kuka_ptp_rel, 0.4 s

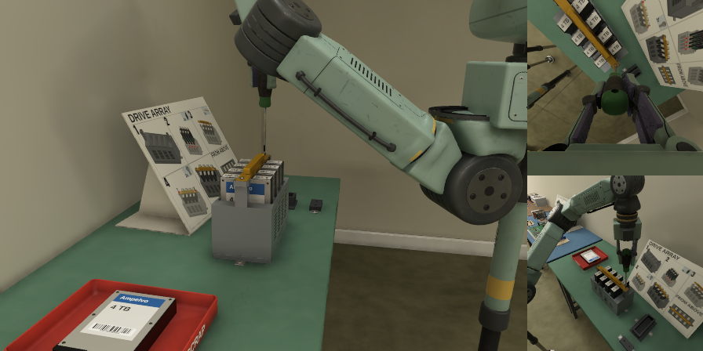R joints -18 124 65 84 56 111 -131, 594 -264 337, 1 -6 -100, 76 -65 4, 31. Torso joints 607. Base. Camera 406 682 385, 19 -95 -27, -98 -20 1

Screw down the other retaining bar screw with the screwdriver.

PTP_REL {A1 0.86, A2 -2.84, A3 -1.75, A4 1.13, A5 2.35, A6 1.31, A7 -3.15}
GRIP(1.0)
